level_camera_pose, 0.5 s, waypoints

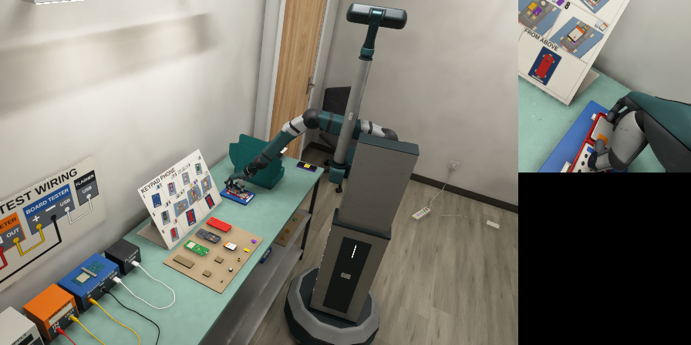R -33 1132 1520, -11 97 -21, -87 1 49, 23, tips 16 20 107, 17 72 108, 6 44 67. Base. Camera 1150, 5 55 84, 100 -9 0
R492783630489597479413501549023t500500500i500500500m500500500 B500500500

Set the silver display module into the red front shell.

R492784630489597479413501549008t501503499i500497499m500500499
